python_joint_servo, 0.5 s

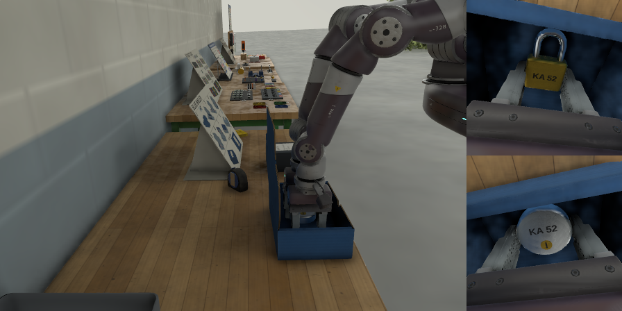R joints -16 66 19 78 0 17 -73, 466 -69 18, 1 0 -100, -100 1 -1, 72. L joints -20 65 23 71 -1 22 -70, 471 45 18, 0 1 -100, 100 -1 0, 50. Torso joints 818. Base. Camera 620 812 505, 3 -94 -34, -100 -2 -4
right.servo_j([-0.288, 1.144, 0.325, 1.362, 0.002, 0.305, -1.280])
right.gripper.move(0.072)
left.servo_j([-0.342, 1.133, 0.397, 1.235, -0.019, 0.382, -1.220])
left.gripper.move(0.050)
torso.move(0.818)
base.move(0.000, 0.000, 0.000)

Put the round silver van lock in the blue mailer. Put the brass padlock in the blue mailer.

right.servo_j([-0.289, 1.135, 0.327, 1.371, -0.001, 0.300, -1.276])
right.gripper.move(0.059)
left.servo_j([-0.342, 1.124, 0.399, 1.241, -0.021, 0.380, -1.217])
left.gripper.move(0.036)
